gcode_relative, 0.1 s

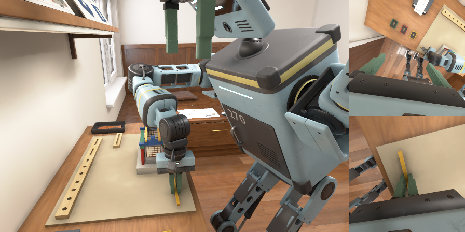R 379 21 23, 0 0 -100, 97 -25 0, 9. L 438 229 460, 0 0 -100, 0 -100 0, 110. Base. Camera 592 573 478, -34 -88 -34, -93 37 -2

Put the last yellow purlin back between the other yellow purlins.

T1 G91 G1 X0.0 Y0.0 Z0.0 A0.0 B0.0 C0.0 S0.0
